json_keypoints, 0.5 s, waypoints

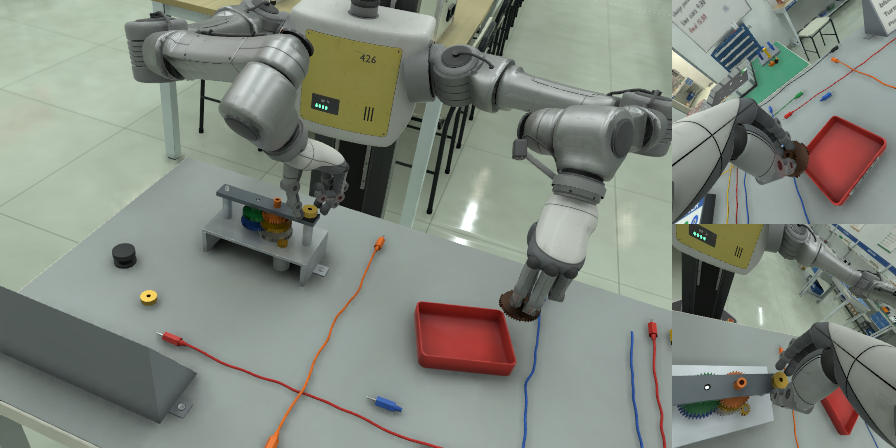R 596 65 126, 0 1 -100, -78 63 0, 27, tips 15 29 134, 25 73 135, 7 73 136, -11 44 71. L 673 404 128, 0 0 -100, -100 10 0, 9, tips 16 -37 134, 26 -63 136, 7 -61 135, -11 -46 63. Camera 1286 244 648, -78 -15 -61, -27 96 11
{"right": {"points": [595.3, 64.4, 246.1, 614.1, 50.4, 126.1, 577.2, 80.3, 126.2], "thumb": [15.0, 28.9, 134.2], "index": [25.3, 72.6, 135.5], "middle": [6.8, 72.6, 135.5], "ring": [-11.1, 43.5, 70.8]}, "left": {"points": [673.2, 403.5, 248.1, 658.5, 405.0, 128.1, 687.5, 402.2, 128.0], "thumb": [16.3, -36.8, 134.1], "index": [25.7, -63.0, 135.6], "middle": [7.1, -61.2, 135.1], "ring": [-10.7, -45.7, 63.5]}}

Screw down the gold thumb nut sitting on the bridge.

{"right": {"points": [595.5, 64.9, 246.2, 610.1, 53.5, 126.2, 581.0, 77.2, 126.2], "thumb": [15.6, 31.8, 134.2], "index": [25.3, 66.4, 135.5], "middle": [6.8, 65.2, 135.6], "ring": [-11.1, 45.0, 69.5]}, "left": {"points": [672.8, 403.1, 248.0, 663.0, 404.4, 128.0, 682.9, 402.7, 128.0], "thumb": [19.2, -43.2, 133.2], "index": [25.6, -58.9, 134.7], "middle": [6.9, -58.1, 134.2], "ring": [-10.7, -44.7, 64.3]}}
